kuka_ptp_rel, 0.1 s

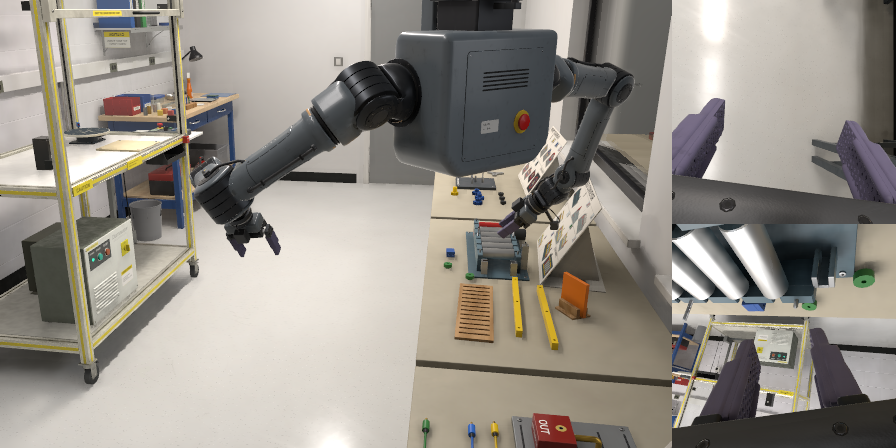R joints -44 89 -25 91 23 12 51, 336 -564 996, 67 21 -71, -56 78 -29, 43. L joints 37 44 -45 83 -65 -10 -127, 529 215 1042, 19 -50 -85, -80 -58 16, 94. Torso joints 660. Base. Camera -929 1030 1657, 77 -56 -31, -59 -80 0

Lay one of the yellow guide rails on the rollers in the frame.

R: PTP_REL {A1 -0.11, A2 0.06, A3 -0.09, A4 0.02, A5 0.17, A6 -0.01, A7 0.05}
L: PTP_REL {A1 -0.12, A2 0.06, A3 0.01, A4 0.14, A5 0.03, A6 -0.01, A7 0.05}
SET_base({forward 8.2, left 11.8, turn_left -1.22})
